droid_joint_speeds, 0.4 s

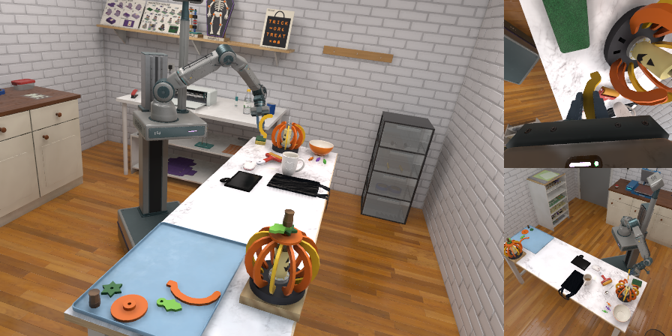R joints -68 51 28 87 -58 69 162, 209 552 130, 50 -12 -85, 58 78 23, 19. Torso joints 566. Base. Camera 2026 -598 738, -79 49 -38, 48 87 11

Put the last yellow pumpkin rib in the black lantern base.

[-0.26, 0.30, -0.18, -0.43, -0.12, 0.23, 0.07, 1.00, 0.000, 0.000, 0.000, 0.000]
